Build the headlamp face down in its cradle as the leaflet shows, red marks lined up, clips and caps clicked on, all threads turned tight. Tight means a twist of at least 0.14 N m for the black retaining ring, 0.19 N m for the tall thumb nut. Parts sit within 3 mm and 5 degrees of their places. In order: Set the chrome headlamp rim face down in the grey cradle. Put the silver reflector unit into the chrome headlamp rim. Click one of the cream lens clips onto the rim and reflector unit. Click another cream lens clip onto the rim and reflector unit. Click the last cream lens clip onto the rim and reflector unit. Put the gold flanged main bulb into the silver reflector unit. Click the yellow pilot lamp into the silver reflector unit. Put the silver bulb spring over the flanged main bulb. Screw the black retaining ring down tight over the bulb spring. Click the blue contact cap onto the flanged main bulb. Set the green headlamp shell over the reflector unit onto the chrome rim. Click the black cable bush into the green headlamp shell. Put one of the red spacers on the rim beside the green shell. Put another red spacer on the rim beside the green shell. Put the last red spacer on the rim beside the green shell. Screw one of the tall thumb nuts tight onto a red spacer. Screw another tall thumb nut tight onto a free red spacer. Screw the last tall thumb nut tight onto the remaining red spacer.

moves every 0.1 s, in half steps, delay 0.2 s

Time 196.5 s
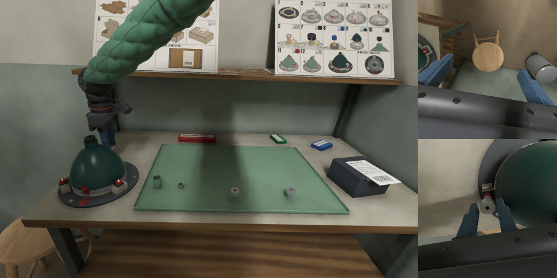C527 R418586398500600499517499401031e511465339 L336533333500600500400500501110e259479233

R501496496500386500500
R503496499500388500500e480516496
R503498497502386501500
R503496499502388501500e484514497
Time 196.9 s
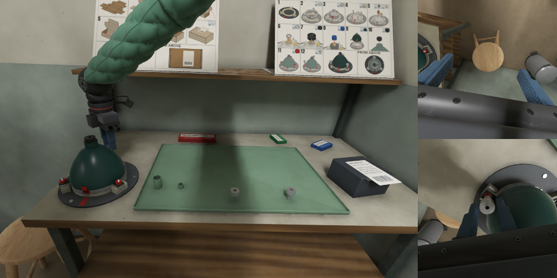C527 R418586398500600499583500444031e511465339 L336533333500600500400500501110e259479233

R503500497500388500500
R503504499500392500469e476520496
R503506497500422500500
R501500498500462500500
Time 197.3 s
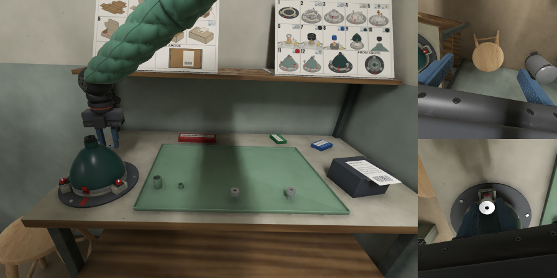C527 R419586398500600500597500524031e511466339 L336533333500600500400500501110e259479233

hold
hold
hold
R501498496499546502500
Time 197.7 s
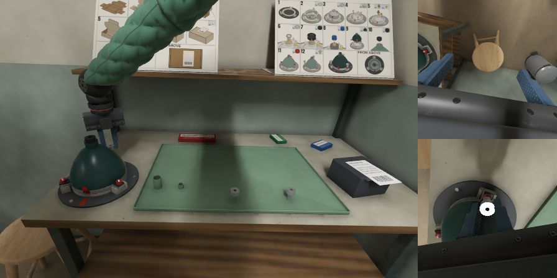C527 R419587398500600500583500556023e511466338 L336533333500600500400500501110e259479233

R501498496500592500500e480514498
R501498496500612500500
R501498496500614500500e480512498
R503498497500612500500
